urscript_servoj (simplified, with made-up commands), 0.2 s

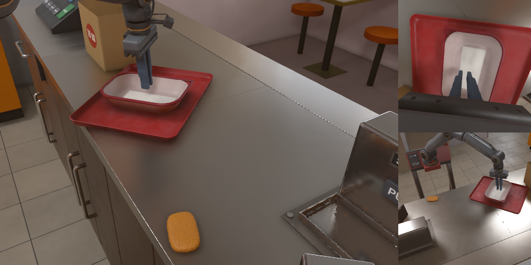R joints -35 44 65 1 65 -100, 676 439 61, 8 8 -99, -71 -70 -11, 14. Torso joints 594. Camera 332 -501 550, 40 72 -56, 88 -48 1
servoj([-0.6074, 0.7613, 1.1407, 0.0226, 1.1269, -1.7472])
rq_move(228)
set_torso([0.594])

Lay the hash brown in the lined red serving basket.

servoj([-0.6055, 0.7257, 1.1503, 0.0225, 1.1557, -1.7484])
